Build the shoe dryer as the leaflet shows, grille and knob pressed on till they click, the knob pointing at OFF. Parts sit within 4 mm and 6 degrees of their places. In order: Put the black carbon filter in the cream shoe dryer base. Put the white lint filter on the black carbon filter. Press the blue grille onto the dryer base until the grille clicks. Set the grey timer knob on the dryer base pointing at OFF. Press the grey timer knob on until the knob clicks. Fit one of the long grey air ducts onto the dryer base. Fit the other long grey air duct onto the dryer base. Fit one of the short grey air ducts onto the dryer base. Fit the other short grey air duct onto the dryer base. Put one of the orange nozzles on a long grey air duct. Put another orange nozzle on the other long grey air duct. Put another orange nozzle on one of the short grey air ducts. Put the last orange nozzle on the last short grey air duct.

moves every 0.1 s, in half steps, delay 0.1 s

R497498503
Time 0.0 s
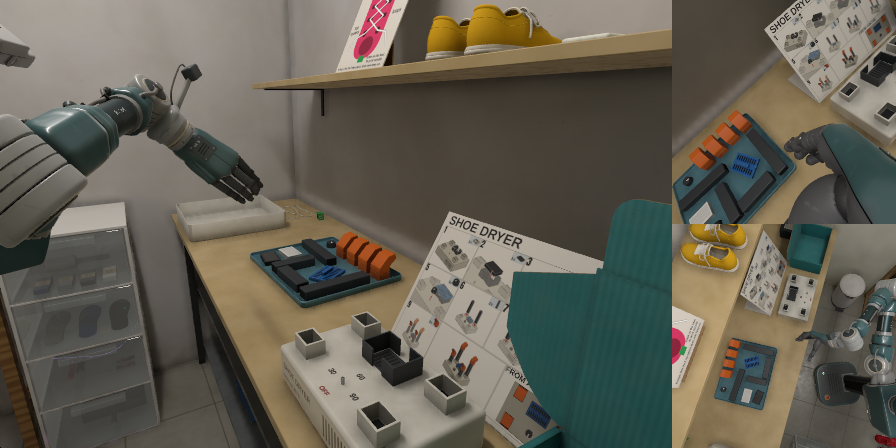C517 R445538455506557582586540467096t515488623i521606624m504606625r487607622l472604602e420518344

R497494503
R497484503e496484496
R497468503e493466496
R496454502e497462497
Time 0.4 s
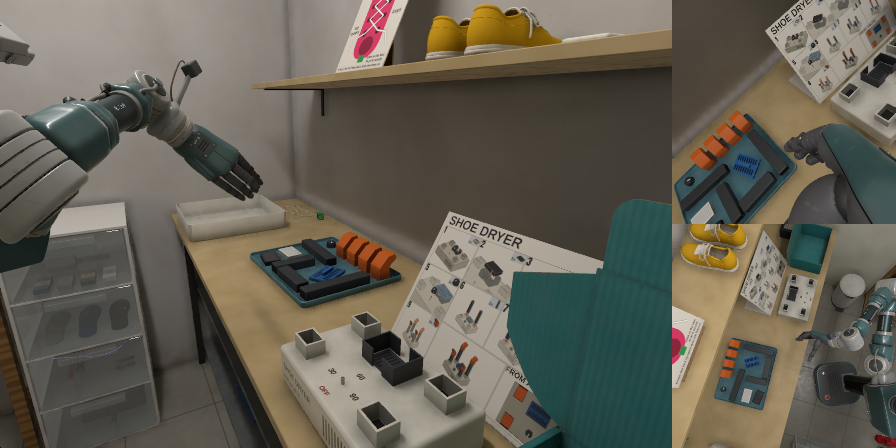C517 R446535455506557582585540467096t515488623i521606624m504606625r487607622l472604602e420517344

R496450502e499462499
R497454503e499460499
R497458503e497460497
R497460503e497460497
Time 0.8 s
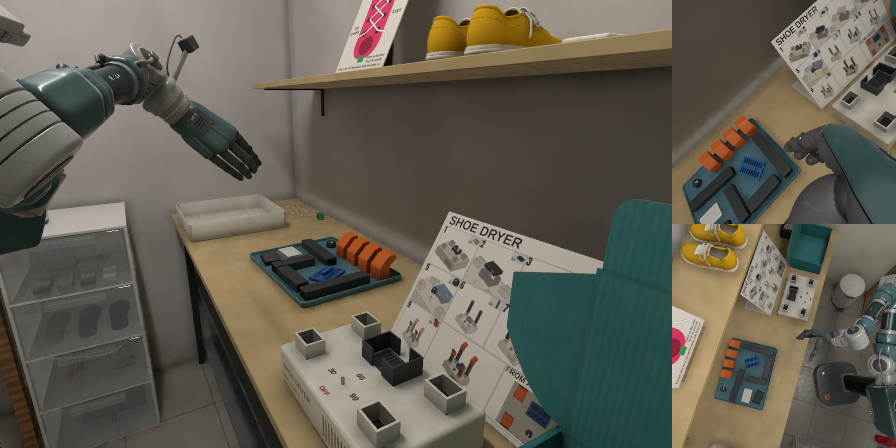C517 R445525455506557582585540467096t515488623i521606624m504606625r487607622l472604602e420509344

R497458503e496458496
R497458503e496458496
R497458503e496458496
R497460503e494458494
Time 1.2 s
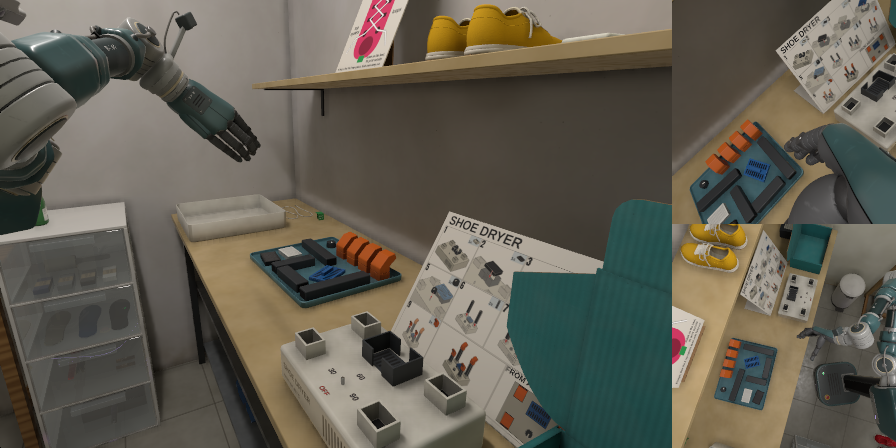C517 R445516455506557582585540467096t515488623i521606624m504606625r487607622l472604602e421500344

R497466503e491458495
R496480502e491468495
hold
hold
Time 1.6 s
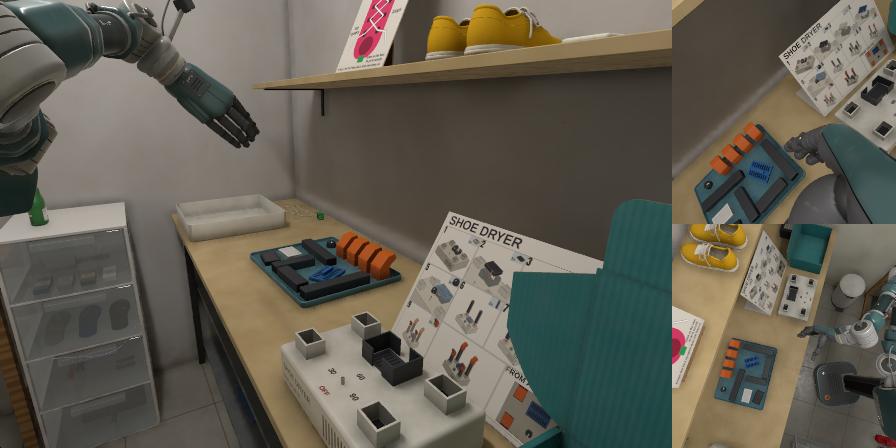C517 R445510455506557582586540467096t515488623i521606624m504606625r487607622l472604602e420491344

R499498501
hold
hold
B503501497
B511503487
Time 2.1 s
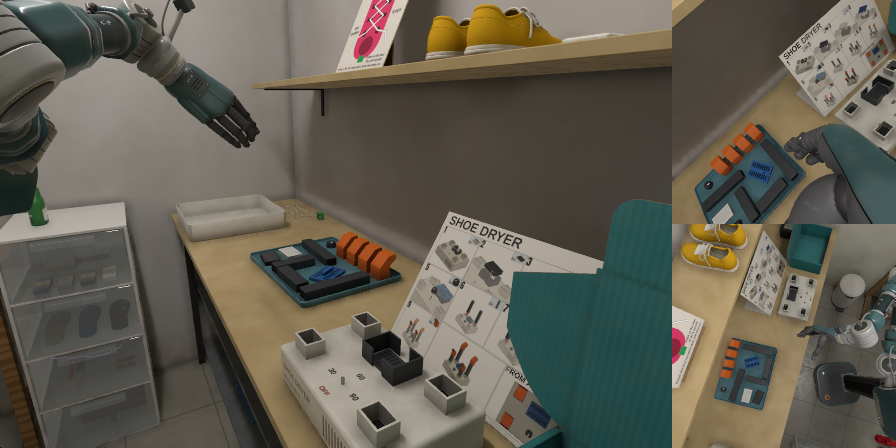C517 R445511455506557582586540467096t515488623i521606624m504606625r487607622l472604602e420491344

B524507472
B536510457
B545513447
B551514440
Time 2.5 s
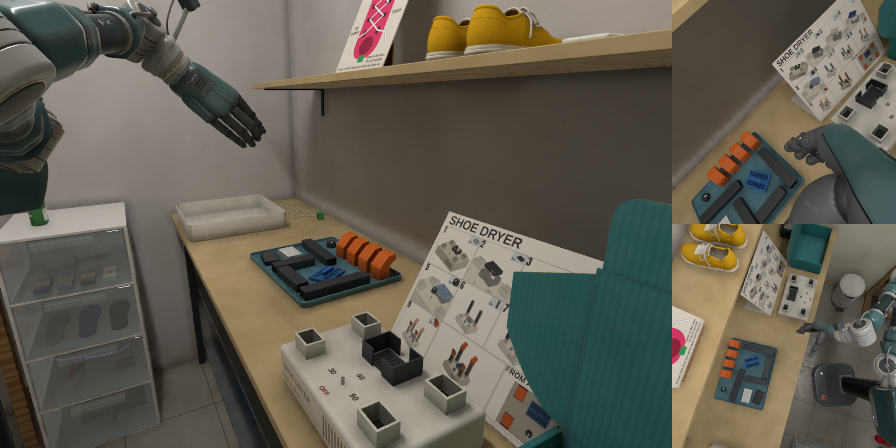C517 R451510453512556582583540461096t515488623i521606624m504606625r487607622l472604602e418491346

B554514437
B553513437
B549512442
B542511450
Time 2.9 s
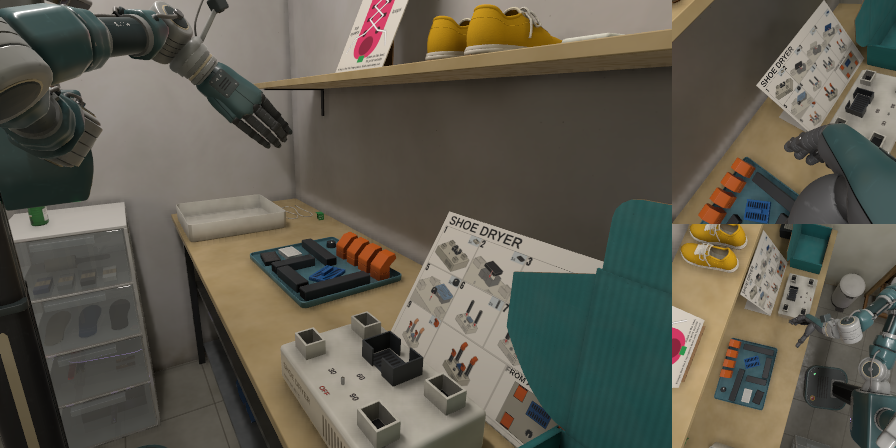C517 R465511453526557578574540446096t515488623i521606624m504606625r487607622l472604602e412491352

B533509461
B521506474
B509503489
hold
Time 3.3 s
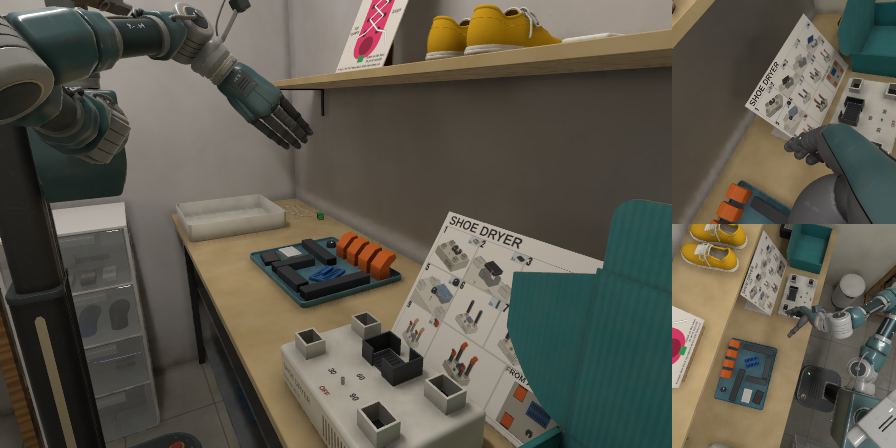C517 R475511450536557574567540437096t515488623i521606624m504606625r487607622l472604602e408491356

hold
hold
hold
hold
